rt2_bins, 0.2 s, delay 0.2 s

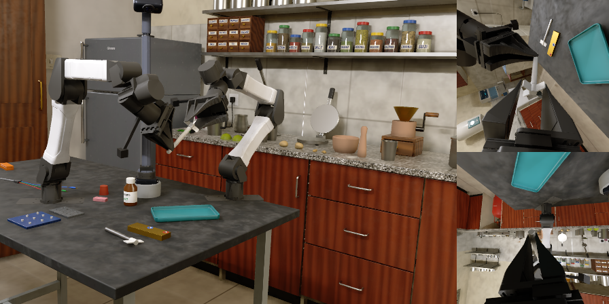R 285 51 212, -37 72 -59, -81 -56 -17, 11. L 221 116 270, 75 -38 -54, -36 45 -82, 41. Camera 1540 -62 412, -96 22 -16, 21 98 4

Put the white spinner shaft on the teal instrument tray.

0 128 128 128 128 128 128 236 128 128 128 128 128 128 188
